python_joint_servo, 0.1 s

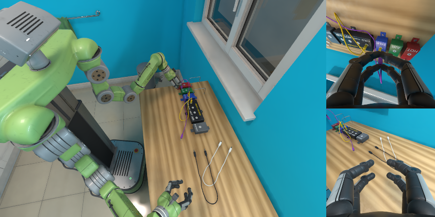R joints 34 -9 65 61 103 -127 70, 561 -270 180, 52 66 -55, 79 -62 0, 28, tips 18 -22 146, 18 22 147, -18 22 146, -18 -22 147. L joints 39 -6 49 89 72 -130 -50, 516 416 144, 57 -6 -82, -26 93 -25, 0, tips 18 3 145, 18 -6 146, -18 -8 146, -18 7 147. Torso joints 605. Base. Camera 508 -384 924, -9 59 -80, 99 10 -3
right.servo_j([0.596, -0.150, 1.135, 1.060, 1.803, -2.210, 1.219])
right.gripper.move(0.028)
right.move_thumb(0.018, -0.022, 0.146)
right.move_index(0.018, 0.022, 0.147)
right.move_middle(-0.018, 0.022, 0.146)
right.move_ring(-0.018, -0.022, 0.147)
left.servo_j([0.679, -0.113, 0.855, 1.555, 1.260, -2.275, -0.870])
left.gripper.move(0.000)
left.move_thumb(0.018, 0.003, 0.145)
left.move_index(0.018, -0.006, 0.146)
left.move_middle(-0.018, -0.008, 0.146)
left.move_ring(-0.018, 0.007, 0.147)
torso.move(0.605)
base.move(0.000, 0.000, 0.000)

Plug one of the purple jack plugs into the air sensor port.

right.servo_j([0.596, -0.150, 1.134, 1.060, 1.803, -2.209, 1.218])
right.move_middle(-0.018, 0.023, 0.147)
right.move_ring(-0.018, -0.023, 0.147)
left.servo_j([0.655, 0.041, 0.678, 1.521, 1.038, -2.126, -1.191])
left.move_thumb(0.018, -0.026, 0.125)
left.move_index(0.018, 0.034, 0.114)
left.move_middle(-0.018, 0.035, 0.113)
left.move_ring(-0.018, -0.035, 0.113)
